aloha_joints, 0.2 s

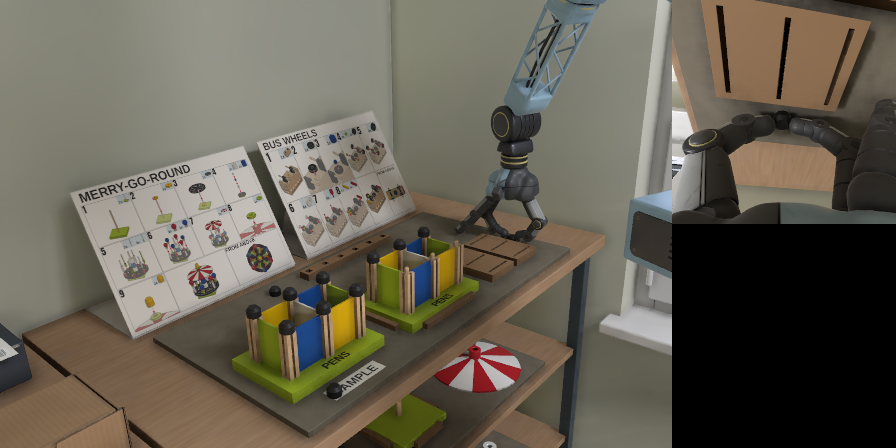R joints 9 59 5 91 -9 30 -26, 777 -75 25, 1 -1 -100, 89 46 0, 17, tips 0 -23 158, 30 119 162, 0 17 160, -30 121 160. Torso joints 619. Camera -377 849 627, 86 -36 -36, -40 -91 -5
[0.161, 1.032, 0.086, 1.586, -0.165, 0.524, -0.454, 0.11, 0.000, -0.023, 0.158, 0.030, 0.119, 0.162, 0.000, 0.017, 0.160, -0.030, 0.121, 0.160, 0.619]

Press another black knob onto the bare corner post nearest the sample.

[0.163, 1.000, 0.089, 1.602, -0.163, 0.540, -0.455, 0.01, 0.000, -0.017, 0.156, 0.030, 0.120, 0.161, 0.000, 0.009, 0.157, -0.030, 0.120, 0.161, 0.619]
